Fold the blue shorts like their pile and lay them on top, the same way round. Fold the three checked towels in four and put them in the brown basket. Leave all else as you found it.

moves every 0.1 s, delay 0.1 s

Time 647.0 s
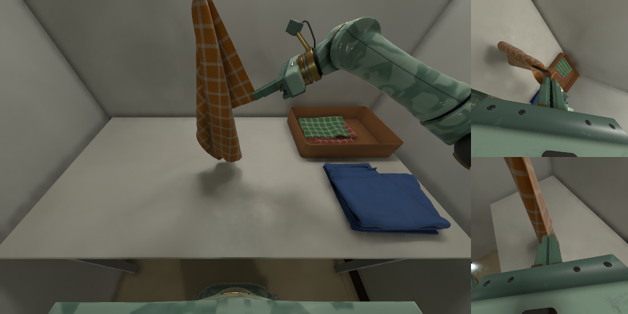C548 R514554356425561527532497595002e606544295 L484501356535583543573447543003e421490286 E500549

R508494489499503495500 L497502498506515508500
R507494487499503495500 L497502498506516508500
R507493487499504495500 L496502498506516508500
R506492487499504494500 L496502498506516508500
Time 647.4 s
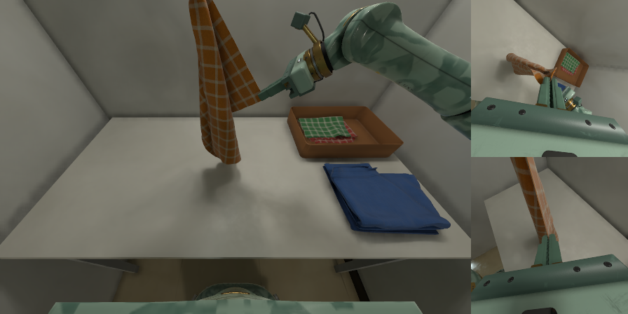C548 R518552351432566530537496593002e609539293 L482502356535584542586454520003e420492288 E500549

R506493486499504494500 L496502499506516508500
R506492486500504495500 L496502499506516508500e497502500
R506491486500503495500 L496502498507516508500
R505491485499503494500 L496502498507516508500
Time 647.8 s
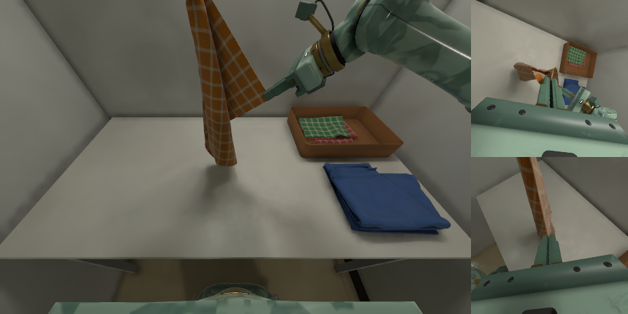C548 R520548345439571534542493590002e612534291 L481503355535584541593464495003e418494288 E500549

R504491485499504494500 L496503499506517509500
R504492487499504495500 L496503499506516508500
R503495492499502497500 L498501499504510505500
hold
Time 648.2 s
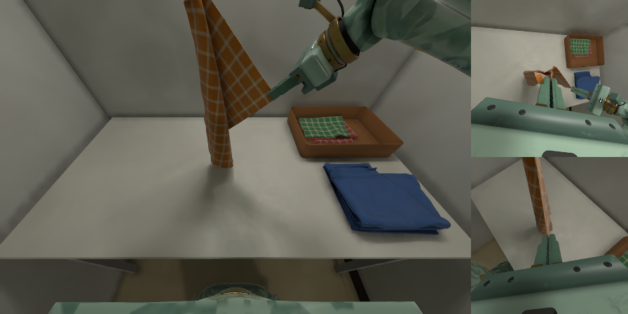C548 R522545340446576536546491588002e613528289 L479505355534585541593477470003e417496289 E500549

R499499499
hold
hold
hold
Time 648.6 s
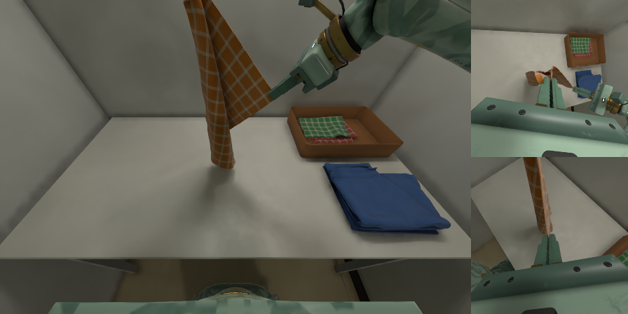C548 R522545339447577536546491588002e612527289 L479505355534585541593478469003e417496289 E500549

hold
R501496494500502498500 L499501499503507503500
R502492488500504495500 L497502498505514507500
R501489484500504494500 L495503498506517508500
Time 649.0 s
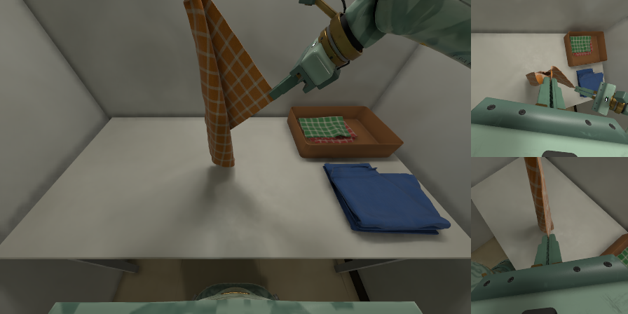C548 R523544338449578537547490588002e612526289 L479505355534585541591482463003e416496290 E500549

R501489484499504494500 L496503498506517508500
R501489486499504494500 L496503498506517508500
R500489487499504495500 L497503498506516508500
R499490487499504495500 L496503498506516508500
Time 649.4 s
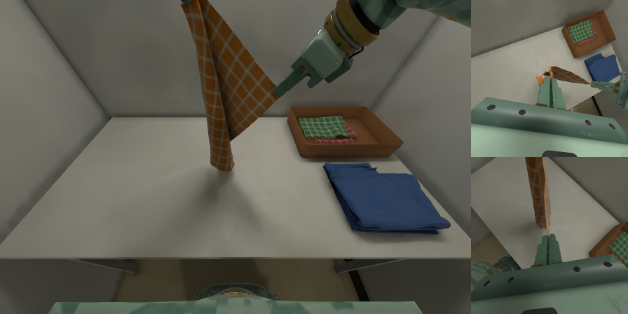C548 R523539332458582539552486585002e611518288 L477507354534586540580496440003e415499291 E500549

R499490487499504495500 L496503499506516508500
R499490488499504495500 L496503499506516507500
R498490488499504495500 L497503499506516507500
R497489488500503495500 L497503498505515507500
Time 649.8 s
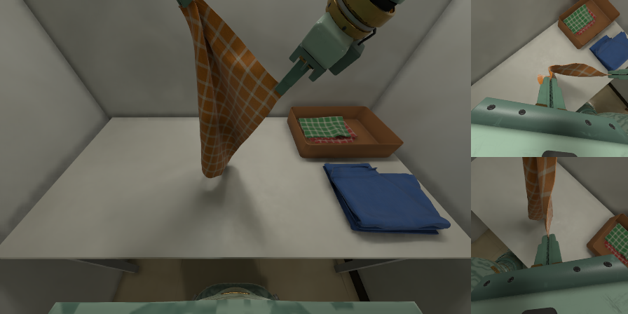C548 R523535327466585540555484582002e608511287 L475508354533586539563511423003e414502292 E500549

R497489489500503495500 L496503498505515507500
R497490490499504495500 L497503498505515507500
R497491491499504495500 L497503499505514507500
R497492491500503495500 L497503499505514506500
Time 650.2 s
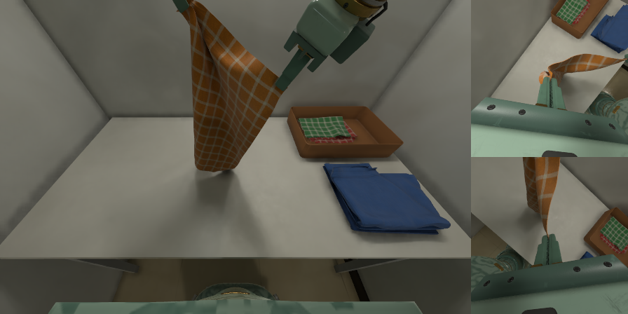C548 R521531322474588541558480579002e604503286 L474510354532587538542523412003e413504293 E500549

R497491491500503495500 L497503499505514506500
R497491493499503496500 L497503499505514506500
R496492494499503496500 L497502498505513506500
R496493494500503496500 L497503499505513506500
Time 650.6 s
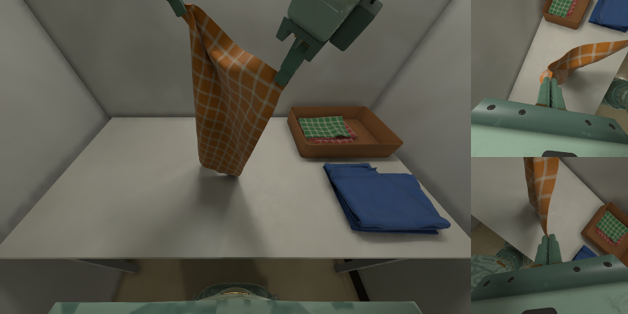C548 R520527319482589541560477576002e600496285 L473511354532587537521532408003e412507294 E500549

R496493493500503496500 L497503499504513506500
R496493494500503496500 L497503499504512505500
R496493494500503496500 L497502498504512505500
R496493495500503496500 L497502499504512505500
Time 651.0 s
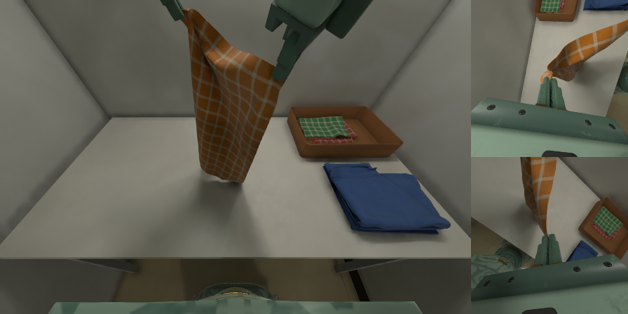C548 R518525317489590542562473574002e595490283 L472513353532587537501539408003e412509295 E500549

R497494496499503497500 L497503499504511505500
R497495496499503497500 L498503499504511505500
R497494496500503496500 L498502499504511505500
R497495495500503496500 L498502498504511504500
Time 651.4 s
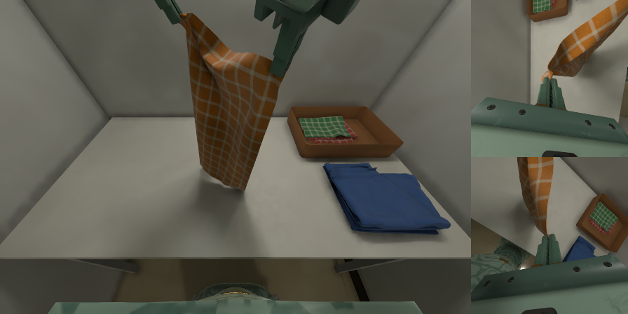C548 R517522315496591541564471571002e590486281 L470514353532588536482543412003e411511295 E500549

R497495496500503496500 L497503498504510504500
R497495496500503496500 L497503499503510504500
R497495496500503497500 L498503499503510505500
R498496497500502497500 L498502499503510504500
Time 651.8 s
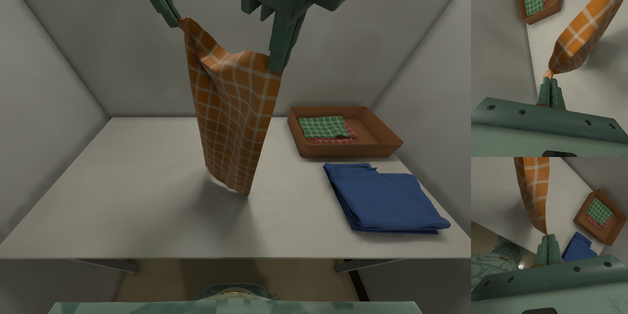C548 R516520313503591541565467569002e585481279 L469516353532588536466546418003e410513296 E500549

R498496497499502497500 L498502499503510504500
R497496497499502496500 L498502499503510504500
R497496497500503496500 L498503499503510504500
R497496497500503497500 L497503499503509504500
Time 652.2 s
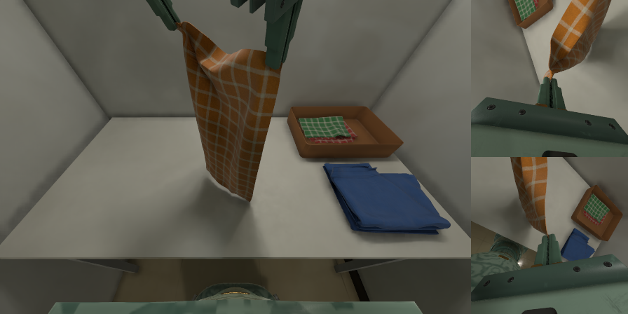C548 R515519312509591540565465567002e581478277 L468517352531588535451547426003e410515296 E500549

R498496497500502497500 L497502498503508504500
R499498498500501498500 L499501498502505502500
R500499499 L500500499501502501500
hold
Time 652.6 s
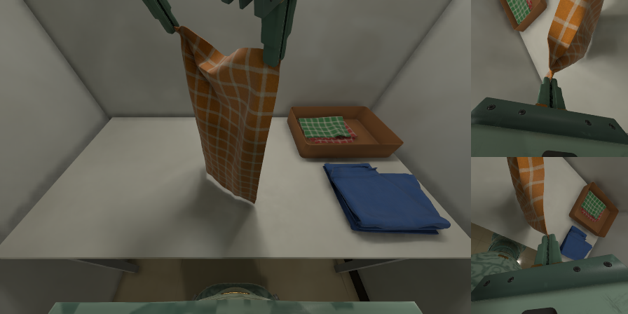C548 R514518311513591539566463565002e577476276 L468518352531588535442547433003e410516297 E500549

hold
hold
hold
L500500500
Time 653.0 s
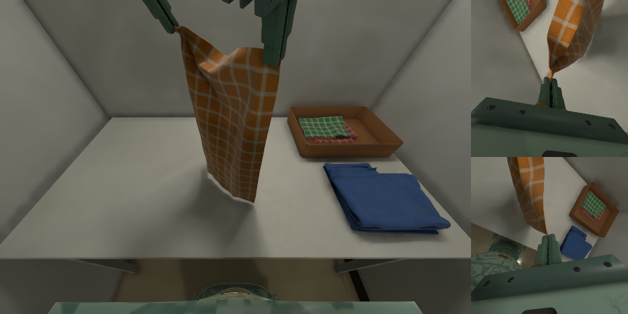C548 R514518312513591539566463565002e577476275 L468518352531589535442547433003e410516297 E500549

hold
hold
L500500499
hold
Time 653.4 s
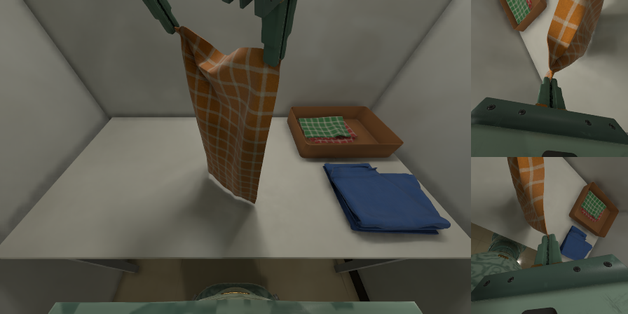C548 R514518312512591539566463565002e577476275 L468518352531589535442547433003e410516297 E500549

hold
hold
hold
hold
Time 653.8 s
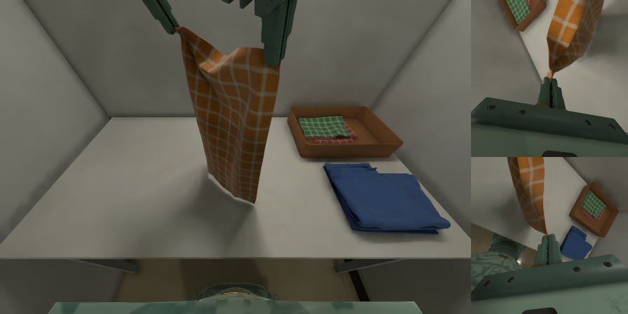C548 R514518312512591539566463565002e577476275 L468518352531589535442547433003e410517297 E500549

hold
hold
hold
hold
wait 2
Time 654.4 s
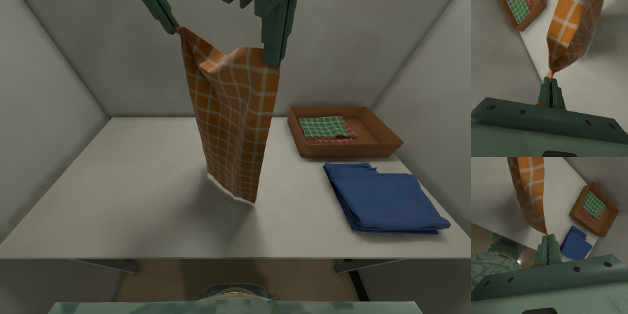C548 R514518312512591539566463565002e577476275 L467518352531589535442547433003e410517297 E500549

hold
hold
hold
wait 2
R502497498 L498497501
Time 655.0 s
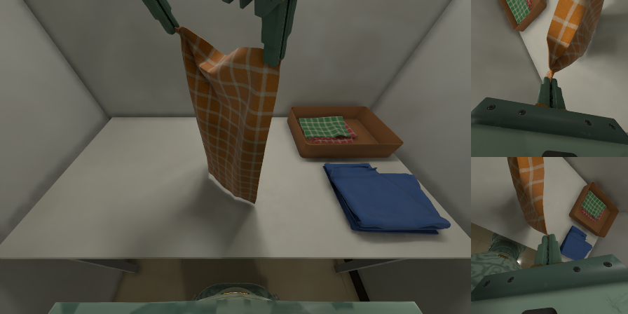C548 R514518312512591539566463565002e577476275 L467518352531589535442547433003e410517297 E500549

R504496496499500499500 L496495503
R505495496 L496494504
R505495496 L496494504501501500500
R505495496499501499500 L496494504
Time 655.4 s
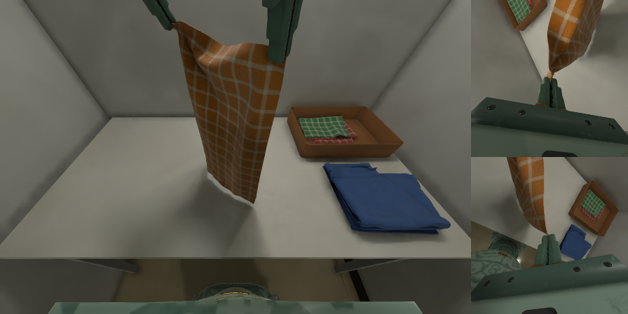C548 R515516310513591538566463566002e578476274 L466516354531589535442547433003e410516297 E500549

R504496496 L496495503
R502497497 L497496502
hold
hold
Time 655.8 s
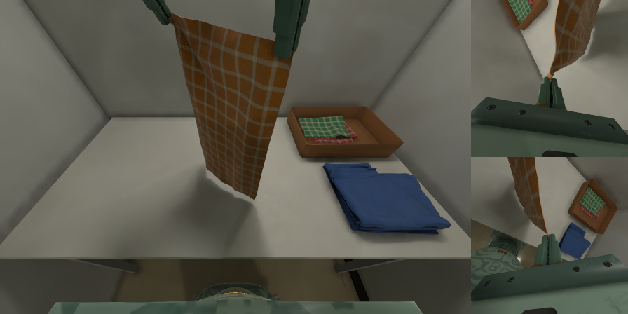C548 R517515309514592537566463566002e579475273 L465515355531588535441547434003e411515297 E500549

hold
L500500499
hold
hold
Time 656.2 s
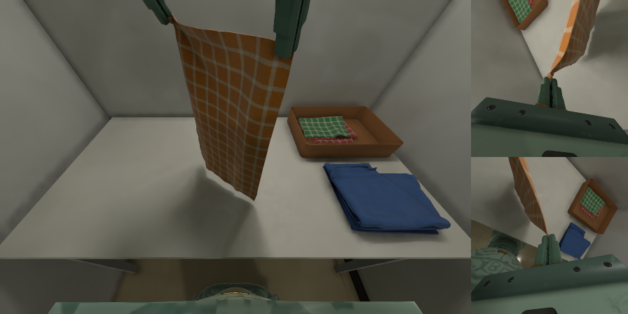C548 R517515309514592537566463566002e579475273 L465515355531588535441547434003e411515297 E500549

hold
hold
hold
hold
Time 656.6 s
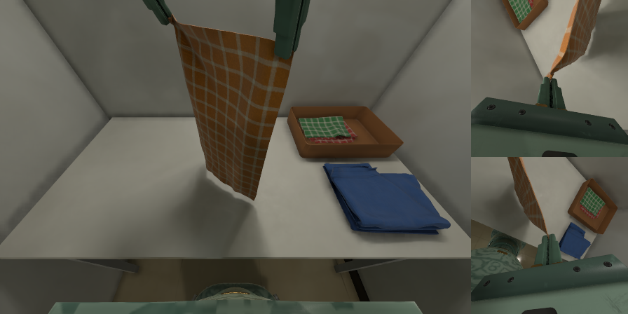C548 R517515309514592537566463566002e578475273 L465515355531588535442547434003e411515297 E500549

hold
hold
hold
hold
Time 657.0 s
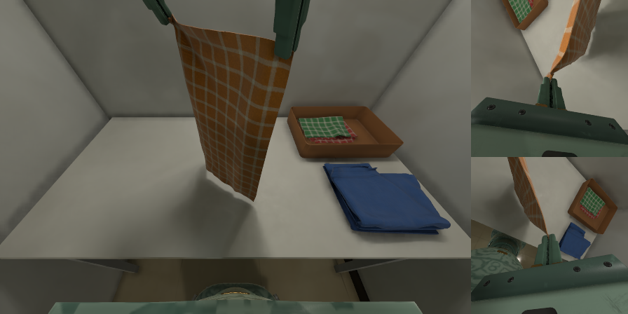C548 R517515309514592537566463566002e578475273 L465515355531588535442547434003e411515297 E500549

hold
hold
hold
hold
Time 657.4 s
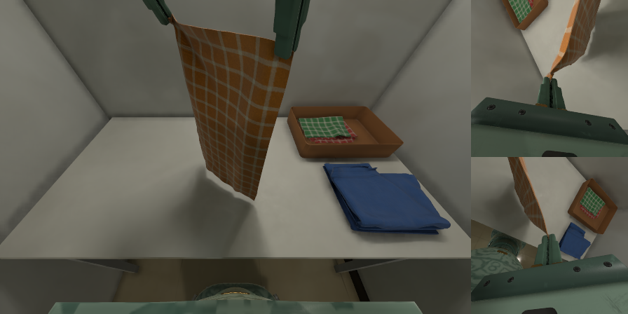C548 R517515309514592537566463566002e578475273 L465515355531588535442547434003e411515297 E500549

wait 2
R497504495 L497505495
R494508492 L494511491
R493510492500499500500 L494514492
R496510495 L496513495
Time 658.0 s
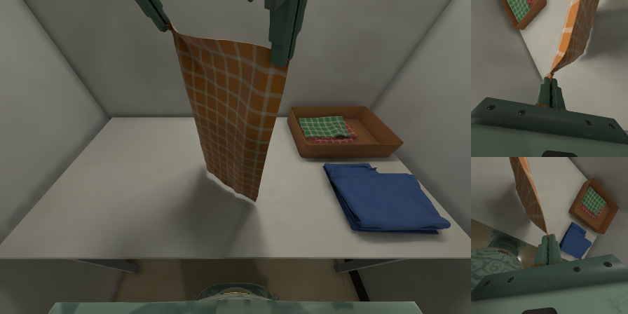C548 R515517307514592538566463566002e578475273 L463518353531588536442547434003e408517296 E500549

R501511500501500500500 L501513500500500499500
R505513504 L505513504
R508513508 L508514508
R511514511501500499500 L511514511501500499500
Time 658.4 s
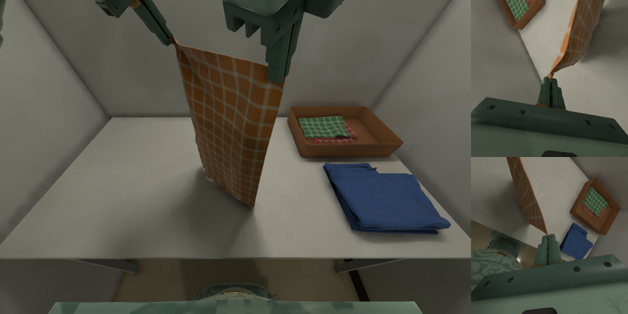C548 R516522308514591538565462566002e579476275 L464524354532588536442548434003e406522296 E500549

R512514513 L512513513
R512514513501500498500 L512514513501500499500
R512514513 L513514513501500499500
R513514513501500498500 L513514513502500499500
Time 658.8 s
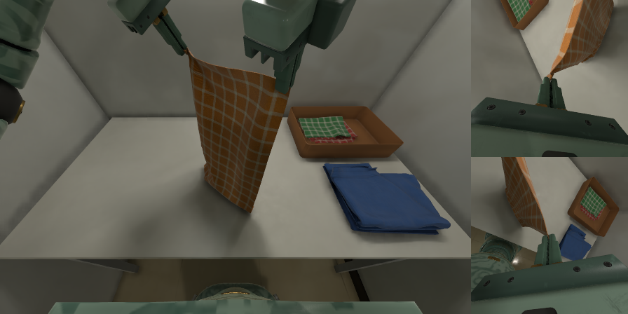C548 R521529314516591539564460565002e582480278 L469530359533587537443549434003e409526299 E500549

R514515514 L514514514502500499500
R514516515501501498500 L515515515
R514517515 L514517516501500498500
R514518515501500498500 L514518515502500498500
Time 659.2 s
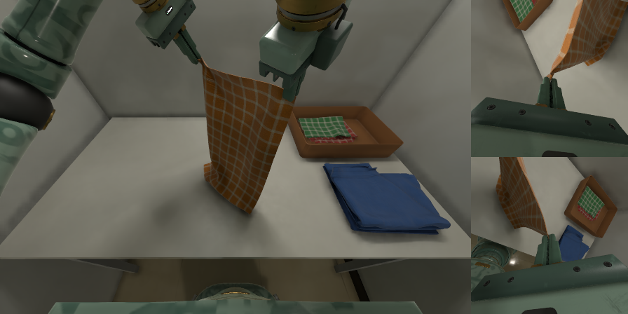C548 R526536320518590540564458564002e586485282 L475537366534586538443551435003e415531302 E500549

R514519514501500498500 L514519514503500498500
R514520514501500498500 L514520514
R514520515502500498500 L514520514502499498500
R513520514501500498500 L514520515502499498500
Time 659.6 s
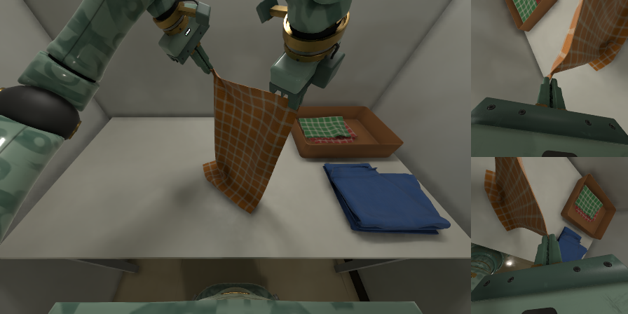C548 R532544327521589541563456564002e590491286 L480546373536584540444554437003e420537304 E500549

R513520513501501498500 L514520514502500498500
R513520514501501498500 L513519514502500498500
R512520514501500498500 L512519513502500498500
R512519513501500498500e508519508 L512519513503500499500
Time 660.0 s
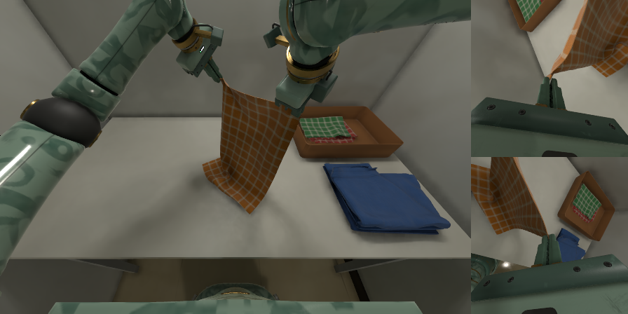C548 R538553334524588542562453563002e593497289 L486555379538582542446557438003e426543305 E500549

R512518512502500498500 L512518513502500499500
R511517512 L512517512502500498500
R511517511501500498500 L511516511
R510516511 L511516511502500499500
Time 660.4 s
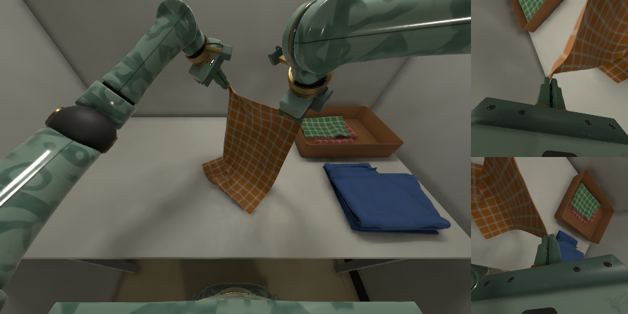C548 R543561339526587543561451562002e596505292 L491563385540580544447560440003e431547306 E500549

R510515510 L510514511502500499500
R509514510501500499500 L510514510502500499500
R509513509501500498500 L509513509502499499500
R508513509 L508513508501499498500
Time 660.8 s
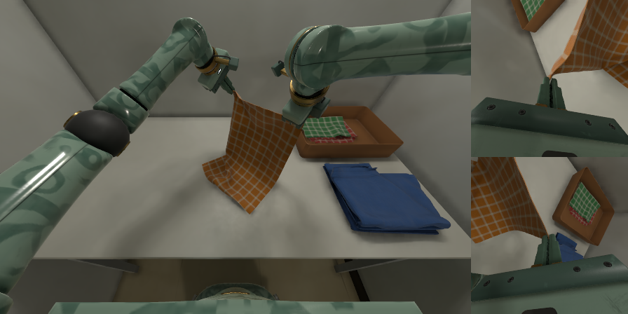C548 R547568344528586543560449562002e598511294 L495569390541579546448562441003e436549306 E500549

R508512508500500499500 L507512508501500498500
R507511508501500499500 L508511508
R507511507501500498500 L508510508502500499500
R507510507 L507509507
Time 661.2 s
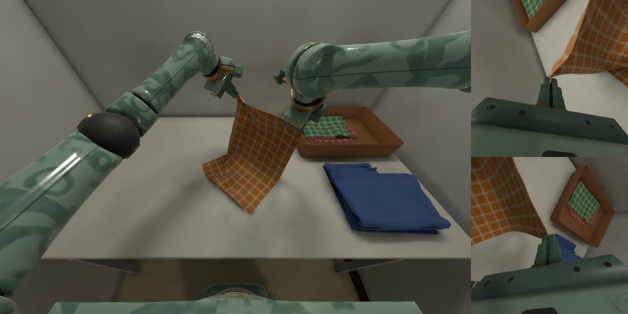C548 R550573348529585544559448562002e599515295 L499575393542577547449563442003e441550306 E500549

R504506504 L503506504
hold
R500499499 L500499499
hold
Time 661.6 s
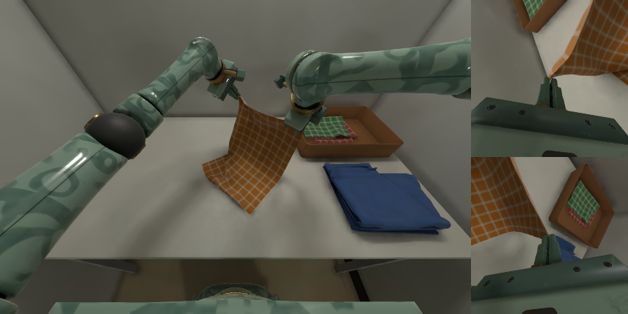C548 R552576350530585544558447562002e600517296 L500577395543577548450564442003e444550306 E500549

hold
hold
hold
hold
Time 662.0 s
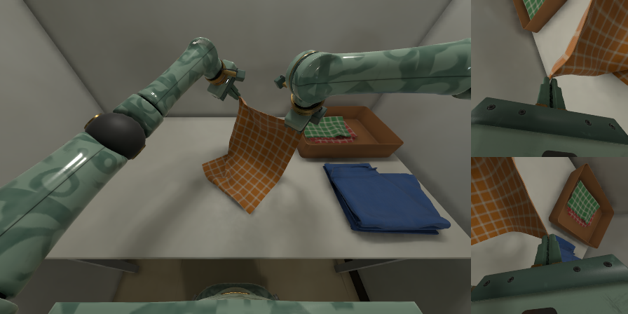C548 R552576349530585544558447562002e600517296 L500577395543577548450564442003e444550306 E500549

hold
R501496501 L501496501501500500500
R503492502 L502492503501500499500
R504489503 L503489503502500499500
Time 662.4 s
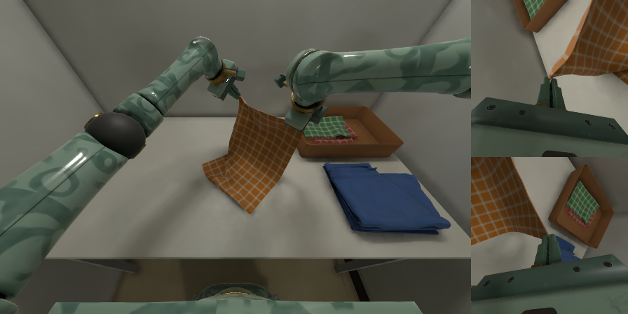C548 R552575350530585544558447562002e600517295 L500576395543576549450565443003e444550306 E500549

R504488503 L504488503502500499500
R504486504500501500500 L504487504502500498500
R504485504 L504485504502500498500
R503484503 L503484503502499499500
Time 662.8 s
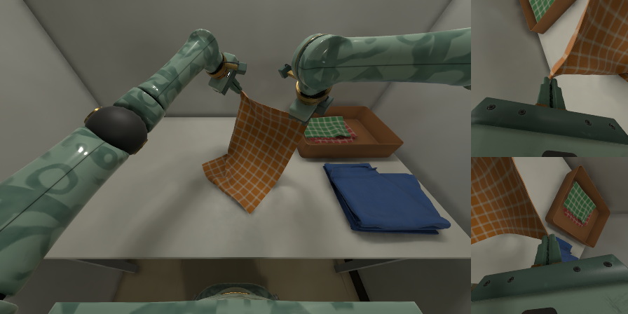C548 R554569352530585543559448561002e601515294 L502571397545574550451567445003e446547306 E500549

R502483502501500499500 L502484502501499499500
R502483502 L502483501501500499500
R502483502 L502483501
R502485501 L502485501
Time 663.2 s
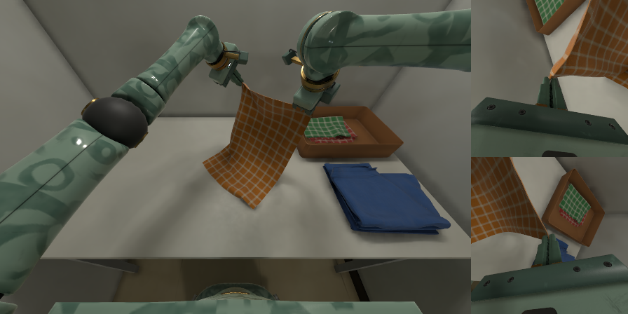C548 R555562353531584544559447561002e600512293 L503564398545573552452569445003e448543306 E500549

R501486500 L502486501501500500500
R501488500 L501487500
R500490500 L500489500
R500493500 L500493500
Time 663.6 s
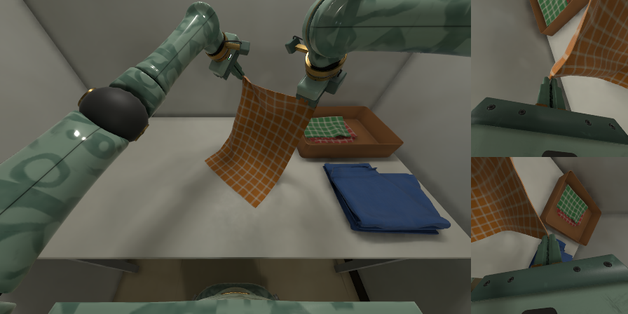C548 R555557353531584544559447561002e600509292 L503559399545572553452569446003e450539306 E500549

hold
hold
hold
hold
